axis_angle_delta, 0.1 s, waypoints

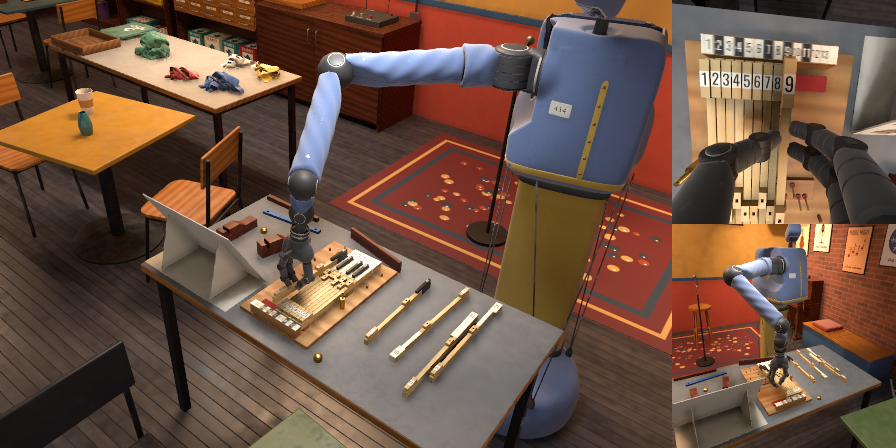R 724 -675 94, 5 -7 -100, -21 -98 5, 6, tips 0 -14 176, 15 14 177, -15 15 177. Base. Camera 1999 87 1293, -75 -37 -55, -45 89 2

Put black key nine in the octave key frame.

position: 0.0 0.0 -0.6; rotation: -0.66 0.30 -0.69 0.5; gripper: 0.0; thumb: 0.0 2.0 -0.9; index: 0.0 -1.7 -0.7; middle: 0.0 -1.9 -0.9
base: 0.0 0.0 0.0
